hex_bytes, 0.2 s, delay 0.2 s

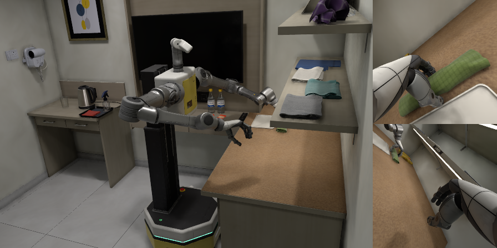R 234 677 1477, 52 85 -5, 78 -45 44, 40, tips 14 22 134, 25 78 135, 6 79 136, -11 79 131. L 617 868 2140, 3 100 -1, -93 3 37, 61, tips 12 -12 134, 25 -89 135, 6 -90 136, -12 -90 131. Base. Camera 887, -2 36 93, 100 7 0

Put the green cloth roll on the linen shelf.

8008008008008008009E3800800800800800800800800800800800800800800800800800800B1080F7A8800800853801800860801800854801800800800
